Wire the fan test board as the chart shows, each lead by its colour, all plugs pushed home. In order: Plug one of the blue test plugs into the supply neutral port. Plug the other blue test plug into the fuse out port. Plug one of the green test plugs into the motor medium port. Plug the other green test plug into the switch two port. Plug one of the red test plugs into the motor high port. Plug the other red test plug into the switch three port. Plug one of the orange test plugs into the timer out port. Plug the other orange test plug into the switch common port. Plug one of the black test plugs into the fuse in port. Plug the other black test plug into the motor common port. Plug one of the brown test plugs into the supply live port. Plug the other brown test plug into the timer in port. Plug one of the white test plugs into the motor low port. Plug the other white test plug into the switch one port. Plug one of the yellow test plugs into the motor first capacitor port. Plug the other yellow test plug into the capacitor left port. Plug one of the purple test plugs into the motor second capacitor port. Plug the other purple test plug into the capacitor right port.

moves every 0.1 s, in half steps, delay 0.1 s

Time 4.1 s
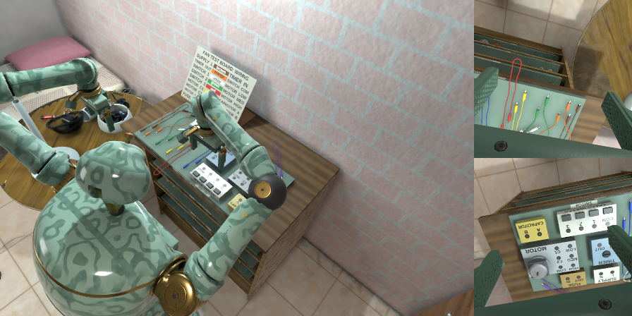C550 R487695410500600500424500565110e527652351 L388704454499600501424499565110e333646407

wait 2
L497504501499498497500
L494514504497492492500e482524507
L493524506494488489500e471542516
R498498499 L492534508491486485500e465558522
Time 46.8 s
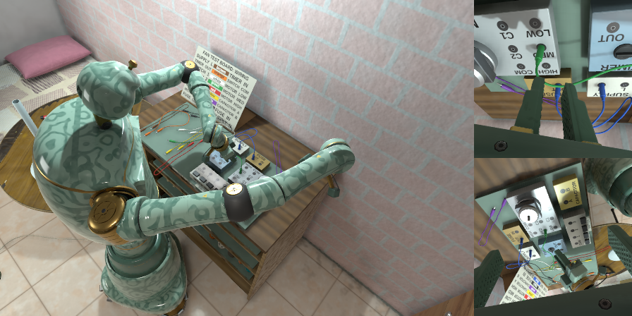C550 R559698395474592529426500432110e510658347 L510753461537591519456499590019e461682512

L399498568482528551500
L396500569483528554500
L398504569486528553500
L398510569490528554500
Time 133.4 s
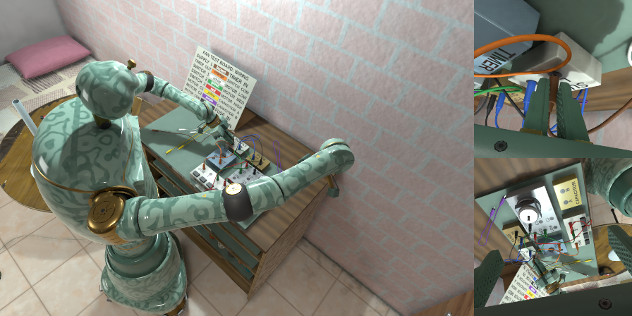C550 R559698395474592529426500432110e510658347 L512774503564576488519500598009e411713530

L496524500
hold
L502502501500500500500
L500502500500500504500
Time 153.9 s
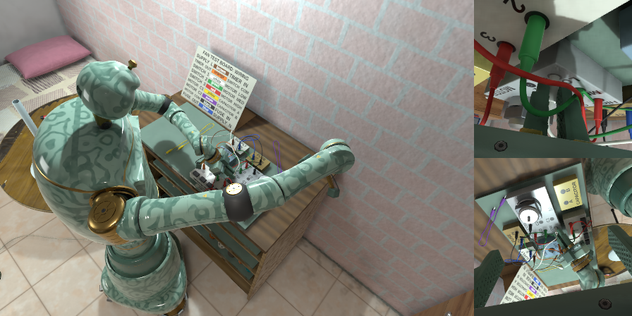C550 R559699395474592529426500432110e510659347 L515774451564576489518499598009e433729512

hold
hold
L498500499499500502510
hold
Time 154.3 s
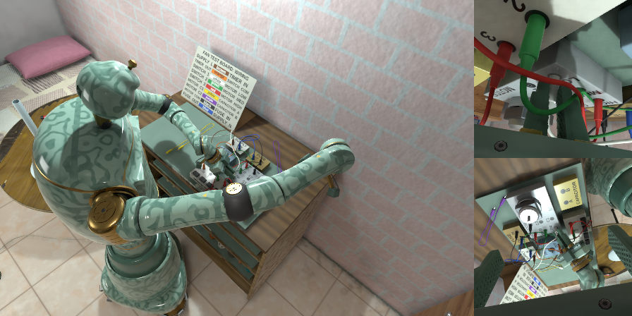C550 R559698395474592529426500432110e510659347 L515774451564576489518499598009e433729512

hold
hold
L497498501
L493490501
L488478503502500501500
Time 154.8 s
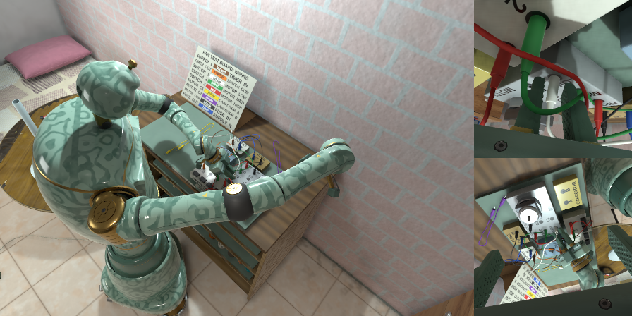C550 R559698395474592529426500432110e510659347 L514774451563576489518499598019e433729512

L481458505502500505500
L477438508502502510500
L478422517504502521500
L476418526505504533500
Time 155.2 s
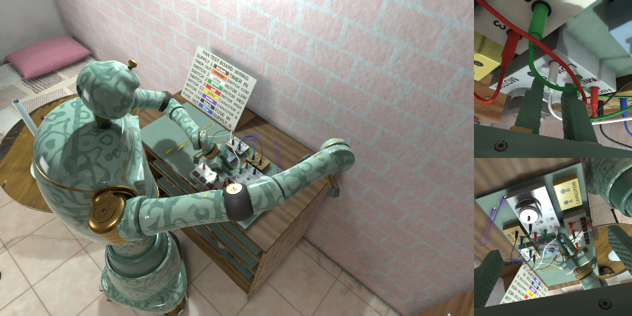C550 R559698395474592529426500432110e510659347 L511766452561579489519499598019e434726514

L469430546510506543500
L458452567512506553500
L446476590513506560500
L436492603514508563500
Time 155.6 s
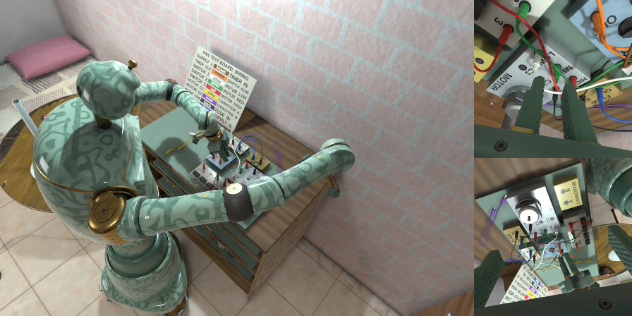C550 R559699395474592529426500432110e510659347 L504753461536593493522498598019e440712520

L431498610515508565500
L431500610517508566500
L434508607518506564500
L438522604518506560500
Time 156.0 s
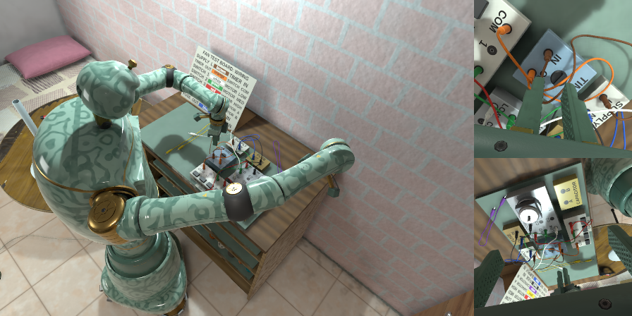C550 R559698395474592529426500432110e510659347 L491752483492600503528499596019e440700526

L440540598519506556500
L442552595518506554500
L446560590519506552500
L451562583518506549500
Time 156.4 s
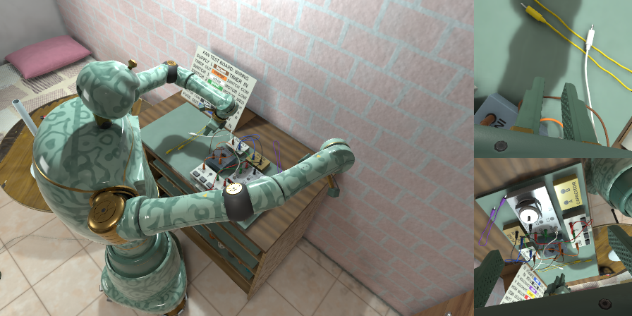C550 R559698395474592529426500432110e510659347 L479759503454588515531500595019e441696526

L460564568516506544500e533524469
L470560550514506534500e537524464
L482548531510504522500
L489532515507502514500
